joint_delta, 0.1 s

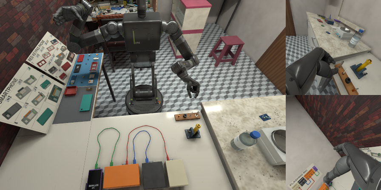R joints 46 71 34 143 56 -101 111, 307 -384 515, 94 32 -13, 34 -90 26, 96, tips 15 -12 123, 21 106 124, 4 106 125, -13 107 122, -28 104 102. L joints 28 37 -30 119 -11 -96 129, 532 315 100, 79 -8 -60, -10 -99 -1, 6, tips 15 -31 125, 15 -62 126, 6 -43 74, -10 -40 66, -21 -39 60. Torso joints 306. Base. Camera 1042 -23 798, -61 1 -79, 4 100 -2

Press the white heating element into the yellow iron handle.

L503496498488497508501499t499500500i500500500m500500500r500500500l501500500 B500500500
